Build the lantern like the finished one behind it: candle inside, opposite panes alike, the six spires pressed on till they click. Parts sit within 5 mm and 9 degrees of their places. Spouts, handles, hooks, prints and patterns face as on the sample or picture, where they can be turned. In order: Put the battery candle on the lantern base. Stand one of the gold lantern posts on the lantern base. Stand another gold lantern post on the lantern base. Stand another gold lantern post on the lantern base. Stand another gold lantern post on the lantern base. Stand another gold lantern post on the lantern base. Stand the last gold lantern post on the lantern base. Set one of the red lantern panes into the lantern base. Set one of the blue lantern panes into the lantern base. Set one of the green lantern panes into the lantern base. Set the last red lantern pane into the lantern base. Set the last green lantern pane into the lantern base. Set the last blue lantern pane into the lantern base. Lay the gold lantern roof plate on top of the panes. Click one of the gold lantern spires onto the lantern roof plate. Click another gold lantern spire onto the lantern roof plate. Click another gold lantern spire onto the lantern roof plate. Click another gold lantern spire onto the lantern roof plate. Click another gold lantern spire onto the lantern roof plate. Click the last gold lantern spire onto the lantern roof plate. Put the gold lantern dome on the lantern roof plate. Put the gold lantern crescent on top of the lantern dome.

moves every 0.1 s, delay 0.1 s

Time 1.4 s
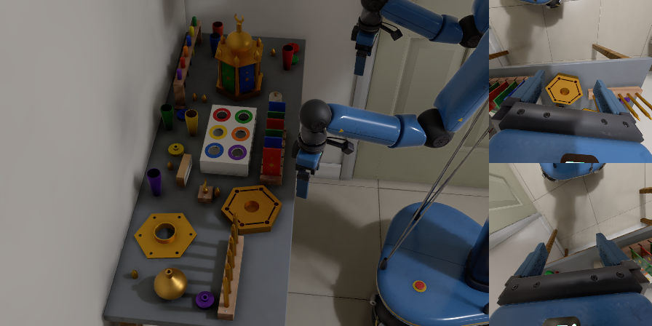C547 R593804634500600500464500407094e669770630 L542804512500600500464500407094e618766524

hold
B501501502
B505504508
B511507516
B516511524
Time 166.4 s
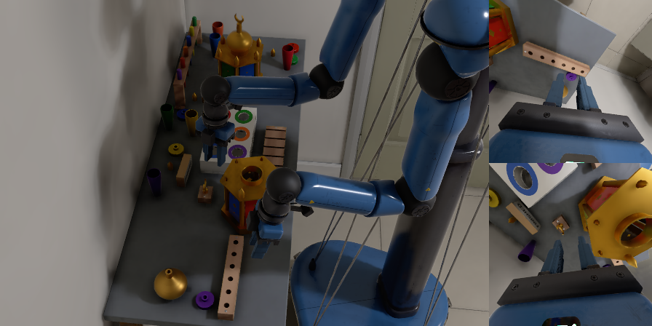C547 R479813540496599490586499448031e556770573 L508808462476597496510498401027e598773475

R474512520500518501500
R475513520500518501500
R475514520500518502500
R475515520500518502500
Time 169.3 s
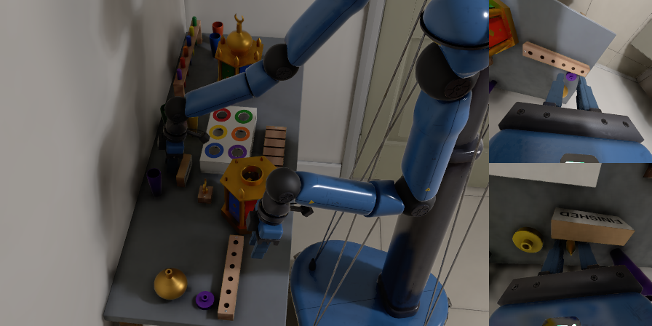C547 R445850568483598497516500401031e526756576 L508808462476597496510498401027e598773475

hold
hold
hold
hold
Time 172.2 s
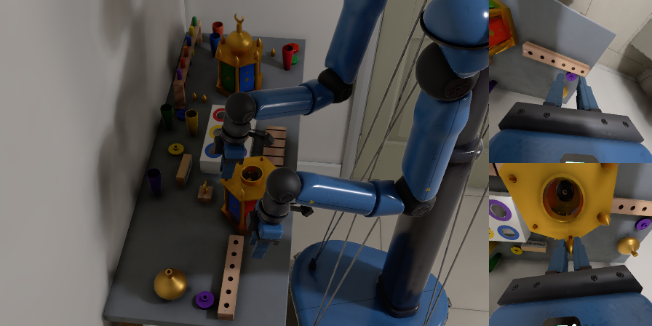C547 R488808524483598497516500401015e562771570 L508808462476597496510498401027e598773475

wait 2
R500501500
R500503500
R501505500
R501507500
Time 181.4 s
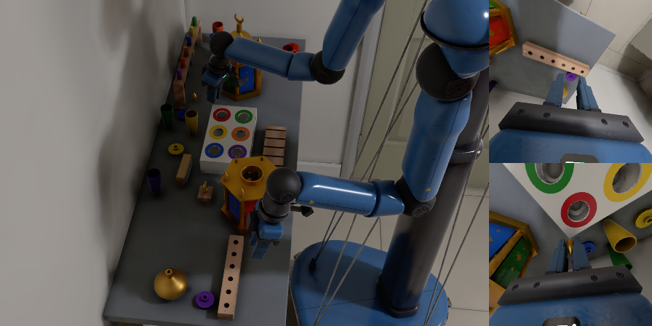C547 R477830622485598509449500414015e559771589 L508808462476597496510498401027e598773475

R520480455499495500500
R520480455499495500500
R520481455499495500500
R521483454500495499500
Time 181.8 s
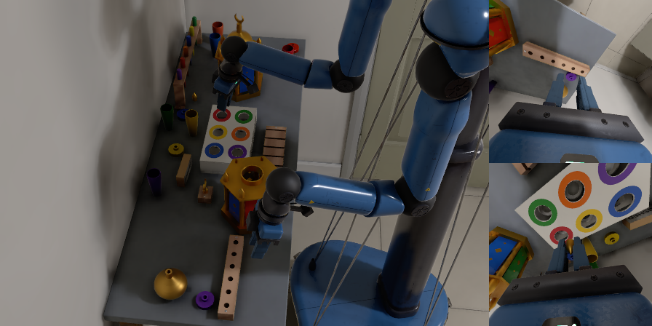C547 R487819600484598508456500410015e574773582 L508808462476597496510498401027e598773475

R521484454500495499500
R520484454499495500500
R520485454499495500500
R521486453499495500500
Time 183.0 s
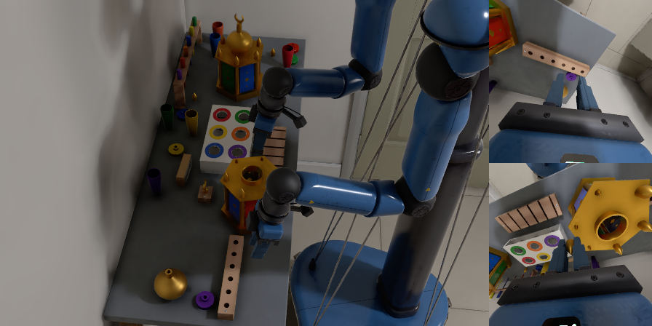C547 R512804545482598505476500403015e584773585 L508808462476597496510498401027e598773475

R503510492
R500509498
R500506500
hold
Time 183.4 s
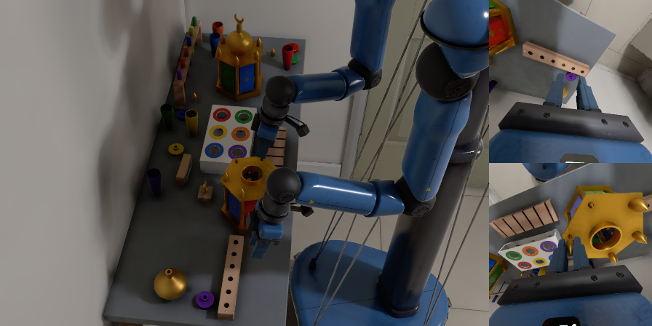C547 R513808542483598504477500403015e584773586 L508808462476597496510498401027e598773475

hold
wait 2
R500501500
R501502500
R501505501
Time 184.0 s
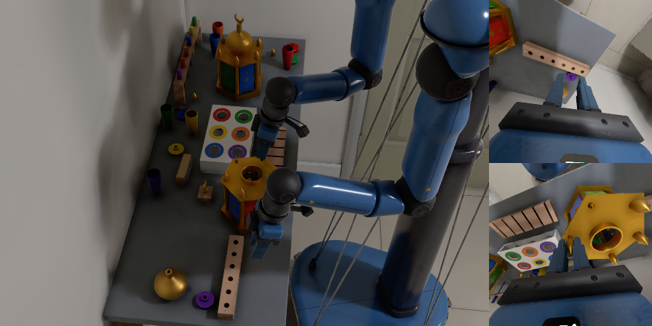C547 R513809542483598504477500403015e584773586 L508808462476597496510498401027e598773475

R501508501
R500508500
R500507500500499500500
R500507500
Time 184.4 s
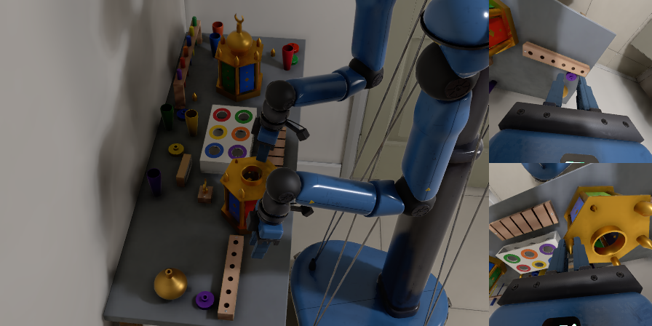C547 R513812542483598504477500403015e585773587 L508808462476597496510498401027e598773475

R500506500
R501509501
R501511502
hold
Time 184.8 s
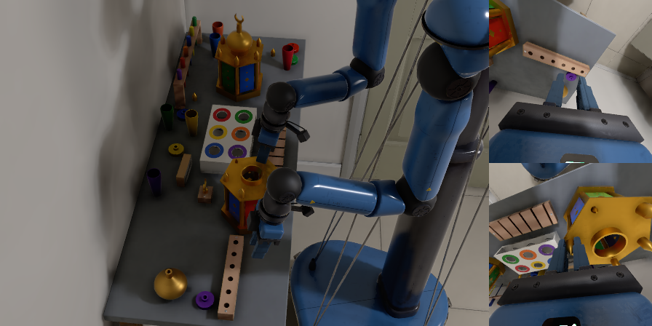C547 R513813542482598504477499403016e586772587 L508808462476597496510498401027e598773475

hold
R500508501
hold
R500507501
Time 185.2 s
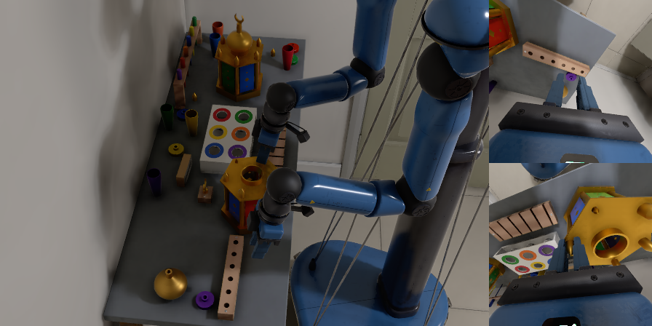C547 R513813542482598504477499403015e586772587 L508808462476597496510498401027e598773475

R500504501
R500501500501500499512
R500500500
R500500500500500499500
hold
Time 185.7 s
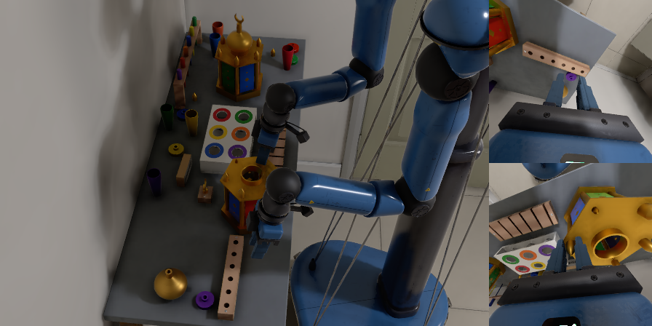C547 R513814542483598504477500403027e585773587 L508808462476597496510498401027e598773475

hold
hold
hold
R500493500
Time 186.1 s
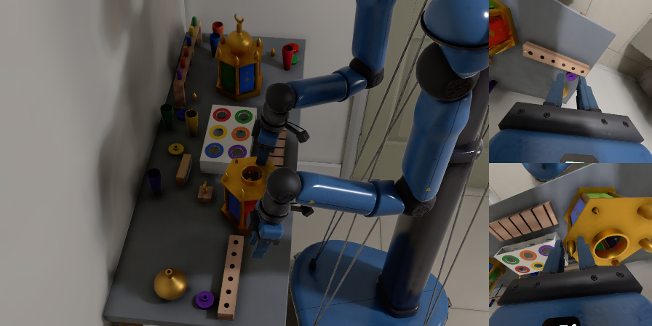C547 R513813542483598504477500403027e585773587 L508808462476597496510498401027e598773475

R500486500
R500479500
R500477501500501500500
R497482506499505500500
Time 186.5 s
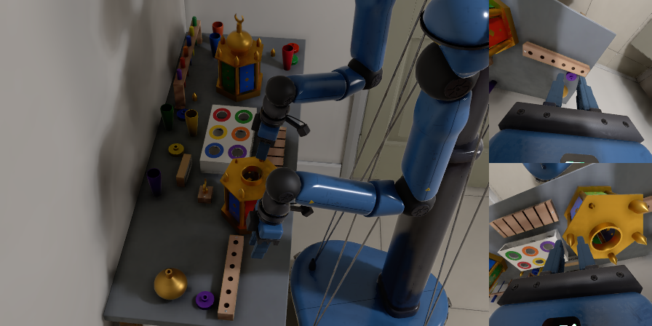C547 R513805542483598504477500403027e584773586 L508808462476597496510498401027e598773475

R495490511499509501500
R493496517498514501500
R491501521497517501500
R490504522497518501500
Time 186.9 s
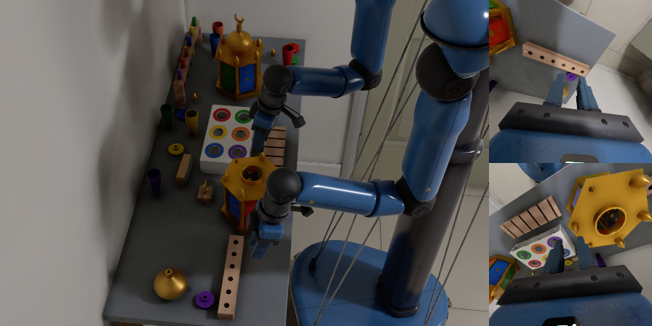C547 R511803548483598504461497408027e584773585 L508808462476597496510498401027e598773475

R490505522497518501500
R490506522497518501500
R491506522497519502504
R491506523497519502500
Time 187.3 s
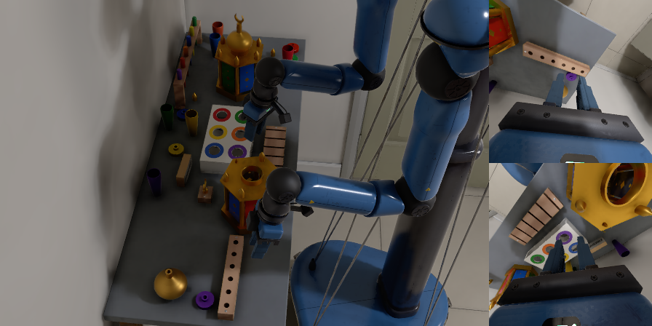C547 R506805559482598504434491425027e587773585 L508808462476597496510498401027e598773475

R490506523496518502500
R490506523496518501500
R490506522497518501500
R489506522497519501500
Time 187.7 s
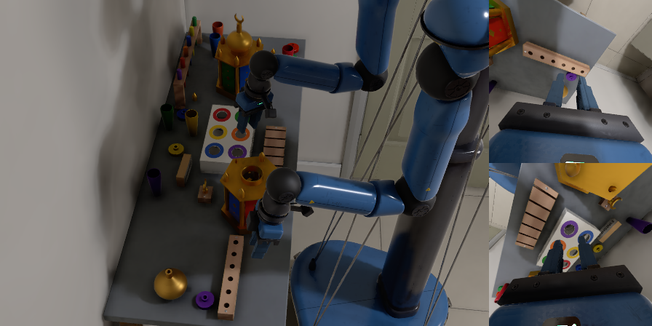C547 R501808569481598503416486447031e587773584 L508808462476597496510498401027e598773475

R490506522497519502500
R491506522497518502500
R491506522496518501500
R490506523496518501500
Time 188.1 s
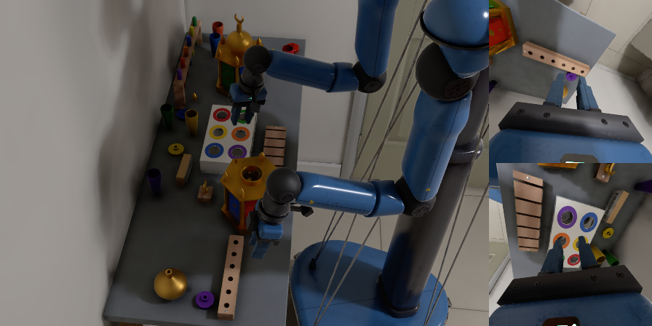C547 R497811578480598503406482470031e587773582 L508808462476597496510498401027e598773475

R490507523497518501500
R490507522497518501500
R490507522496519502500
R491507522496519502500
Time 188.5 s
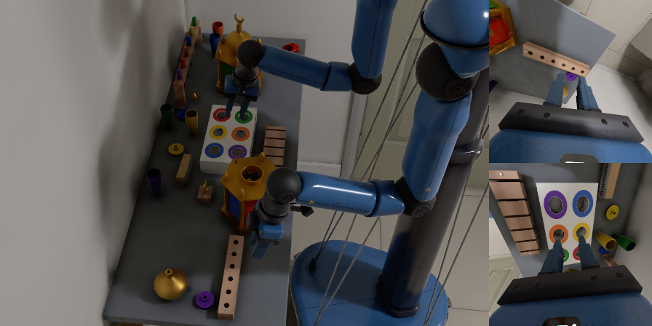C547 R493814588480598503402480499031e583773581 L508808462476597496510498401027e598773475

R491506523497518501500
R489506523497518501500
R489506522496518501500
R489506522496518501500
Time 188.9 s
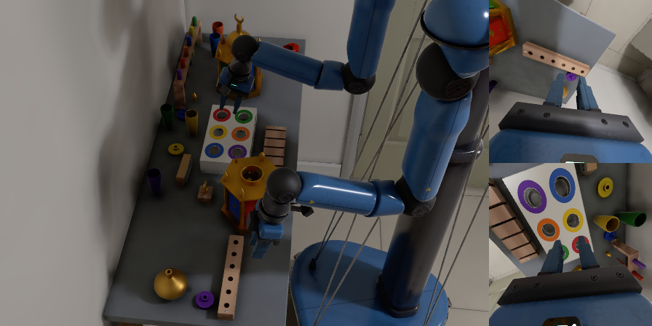C547 R488817598479598503406479528031e579773581 L508808462476597496510498401027e598773475

R489506523496518501500
R490506523496518501500
R491507522496518501500
R491507522497518502500
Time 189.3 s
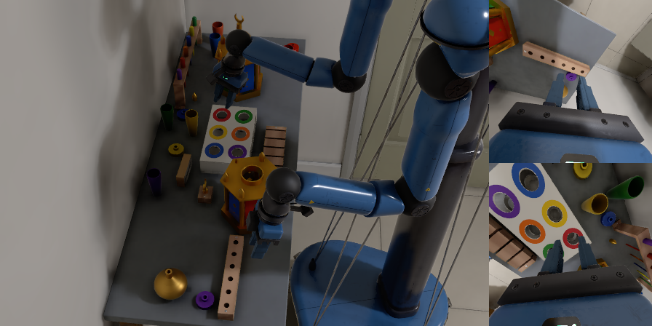C547 R483820609478598502420481557031e572773584 L508808462476597496510498401027e598773475

R491507522497519501500
R491507522496519501500
R493507522496518501500
R493507522496518501500
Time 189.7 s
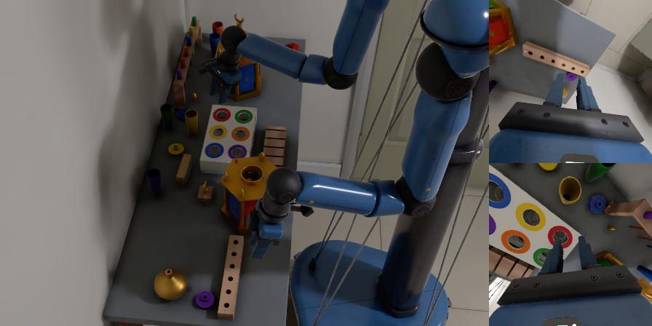C547 R480823618477597503438483576031e567772586 L508808462476597496510498401027e598773475

R492507522496518501500
R490507523496518502500
R488508523496518502500
R486508523495518501500
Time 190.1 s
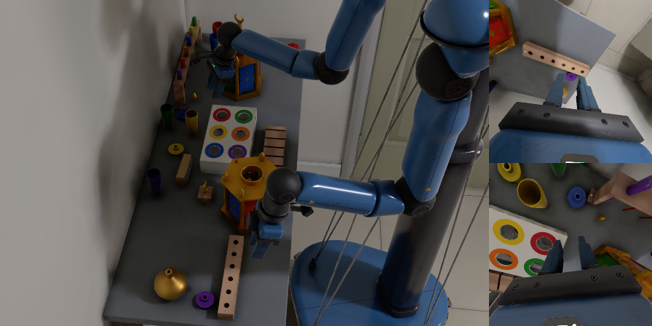C547 R476827628476597503462488592031e562771590 L508808462476597496510498401027e598773475

R483507524495518501500
R480507524496518501500
R478509524496518501500
R477510523496516502500
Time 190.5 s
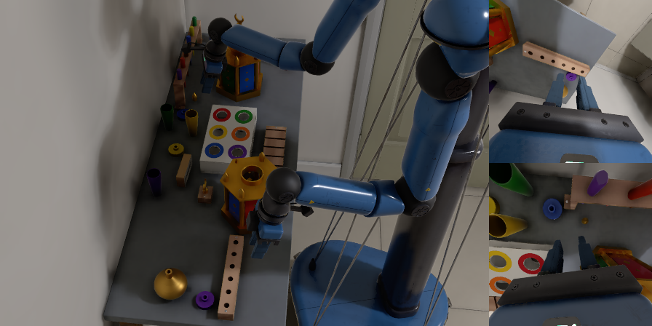C547 R468831639476597502489495599031e552768596 L508808462476597496510498401027e598773475

R479511519497514502500
R484514514498510501500
R489515510499507500500
R494513505499504500500
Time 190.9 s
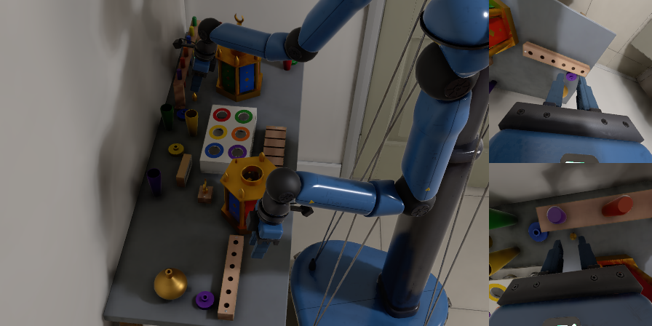C547 R459837647475597502508500600031e542762604 L508808462476597496510498401027e598773475

R498510502
R500505501
hold
hold
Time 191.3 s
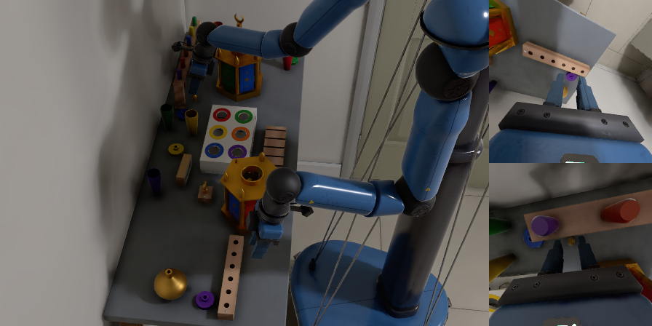C547 R458840648475597502510500599031e538760606 L508808462476597496510498401027e598773475

hold
R500500499
hold
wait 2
R500505500
